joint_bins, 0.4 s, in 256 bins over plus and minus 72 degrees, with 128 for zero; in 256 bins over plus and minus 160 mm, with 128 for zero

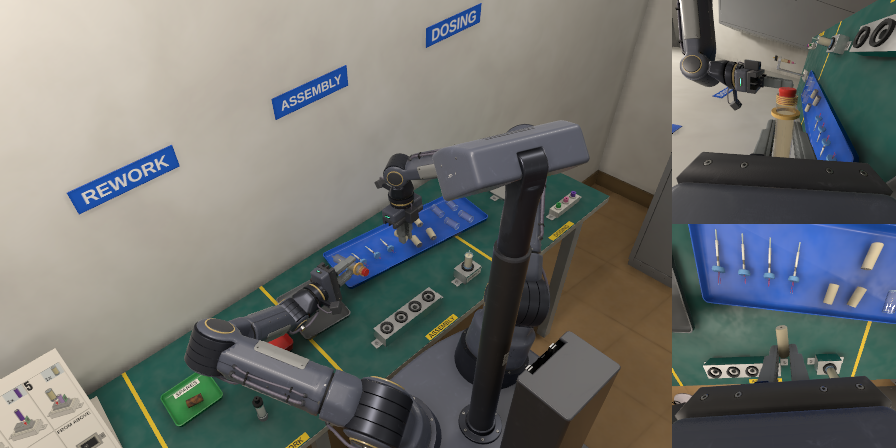R joints 35 37 50 97 -48 75 -151, 455 -245 948, -10 0 -100, 6 -100 0, 14. L joints 26 65 34 105 70 42 -60, 472 -63 951, 13 -99 -1, -16 -1 -99, 24. Torso joints 511. Base. Camera -320 489 1985, 62 -41 -67, -62 -78 -10

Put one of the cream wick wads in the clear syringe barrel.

118 119 136 147 138 128 145 29 128 128 128 128 128 128 128 38 128 128 128 128
